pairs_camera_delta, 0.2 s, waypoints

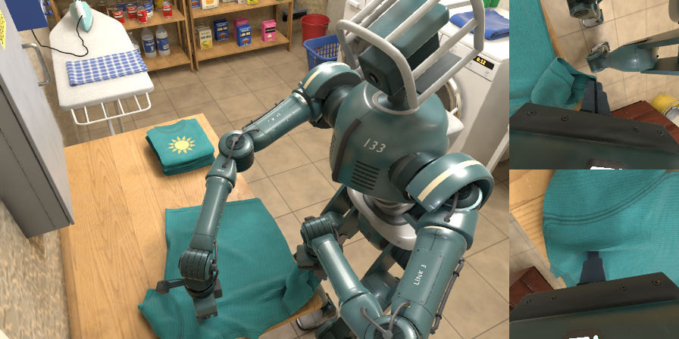R -122 357 963, 0 74 67, -31 -63 71, 0. L 178 279 1026, 18 66 73, 98 -6 -19, 2. Base. Camera 928, 0 -74 -68

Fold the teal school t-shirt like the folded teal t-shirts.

R: position x=-1 y=+2 z=+2 rotation rx=+0.0 ry=-0.1 rz=+0.1 | L: position x=+0 y=+2 z=-3 rotation rx=+0.1 ry=+0.6 rz=+0.6 grip=+2 | base forward=+0 left=+0 turn_left=+0.0
